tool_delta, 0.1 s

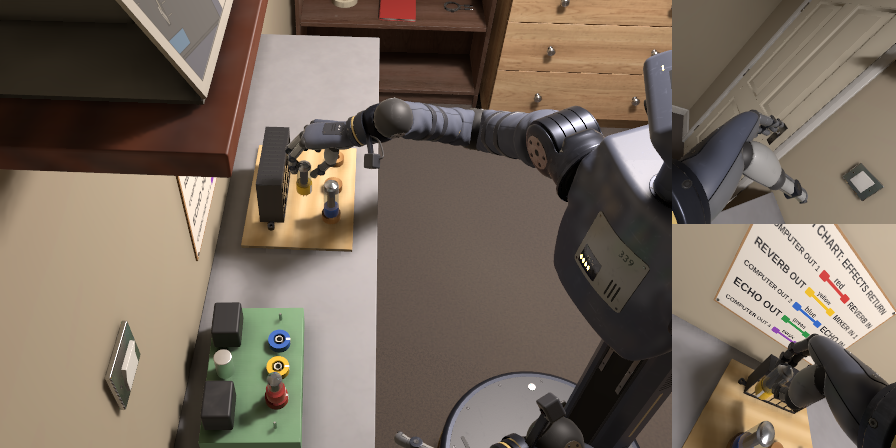R -57 975 999, -35 93 7, -92 -36 14, 23, tips 15 28 124, 24 67 125, 6 66 125, -10 42 56, -22 42 51. L 78 842 318, -98 2 20, 20 13 97, 96, tips 15 12 123, 21 -106 124, 4 -106 125, -13 -107 122, -28 -104 102. Camera 1156, 0 75 66, 100 0 0

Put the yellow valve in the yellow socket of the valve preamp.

R552507491501504491485t502519494i498490497m500490496r500499501l500500500 L500500500500500500500
